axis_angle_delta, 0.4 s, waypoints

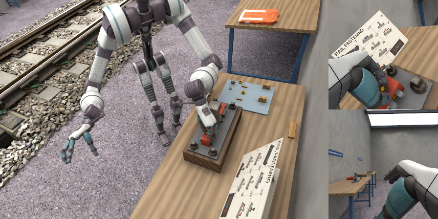R 613 -670 274, 77 -22 -60, 21 -79 57, 119, tips 21 -14 152, 30 130 154, 6 130 155. L 782 -43 192, 0 0 -100, -100 -8 0, 25, tips 23 -34 153, 30 -79 155, 6 -80 154. Base. Camera 1362 -418 1112, -67 20 -71, 44 88 -17

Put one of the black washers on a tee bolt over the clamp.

right position: 0.0 0.0 0.0; thumb: 0.0 0.0 0.0; index: 0.0 0.0 0.0; middle: 0.0 0.0 0.0
left position: 0.0 0.0 0.0; gripper: 2.4; thumb: 0.0 0.1 0.0; index: 0.0 -0.1 0.0; middle: 0.0 -0.1 0.0
